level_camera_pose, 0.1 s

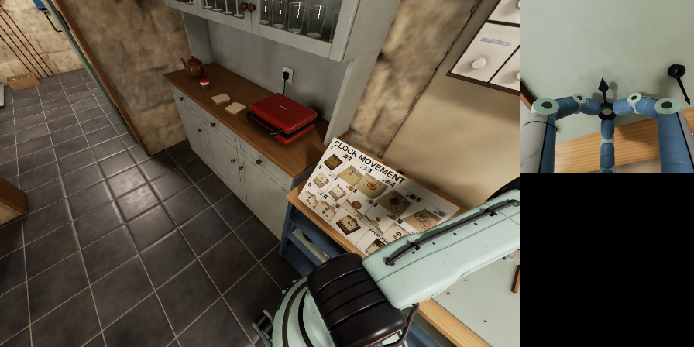R 805 697 269, -1 100 0, 14 0 99, 18, tips 0 -18 132, 15 8 131, -14 8 131. Base. Camera 1529, 0 75 66, 100 0 0
R701674317499600500514500599018t500500500i500500500m500500500 B500500500

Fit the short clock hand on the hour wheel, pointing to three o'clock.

R701670317499600500514500599003t500505497i492496495m508496495
